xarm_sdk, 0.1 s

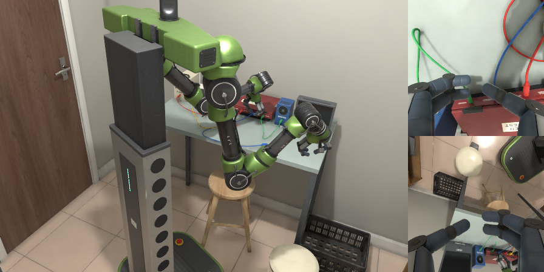R 441 -390 199, 20 24 -95, -78 63 0, 18, tips 0 -18 130, 12 17 131, -12 17 131. L 673 132 76, 11 -4 -99, -7 100 -5, 16, tips 0 18 130, 12 -16 130, -12 -16 130. Base. Camera -646 -996 1003, 55 64 -53, 77 -64 2
right.set_servo_cartesian([440.6, -390.0, 198.8, -179.8, 18.2, -128.7])
right.set_gripper_position(119)
right.move_thumb(0.0, -17.7, 129.6)
right.move_index(11.5, 17.2, 130.7)
right.move_middle(-11.5, 17.0, 130.8)
left.set_servo_cartesian([673.4, 132.2, 75.9, -177.0, 6.1, -175.6])
left.set_gripper_position(110)
left.move_thumb(0.0, 17.5, 129.6)
left.move_index(11.5, -16.0, 130.4)
left.move_middle(-11.5, -15.7, 130.2)
base.move(0.0, 0.0, 0.0)

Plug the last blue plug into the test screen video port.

right.set_servo_cartesian([441.1, -390.4, 198.5, -179.8, 18.1, -128.7])
right.move_thumb(0.0, -18.0, 129.7)
right.move_index(11.5, 17.5, 130.9)
right.move_middle(-11.5, 16.8, 130.5)
left.set_servo_cartesian([637.9, 72.5, 76.2, -178.0, 6.4, -188.3])
left.move_thumb(0.0, 16.9, 129.2)
left.move_index(11.5, -15.7, 130.0)
left.move_middle(-11.5, -15.8, 130.1)
base.move(0.2, 0.1, 0.0)
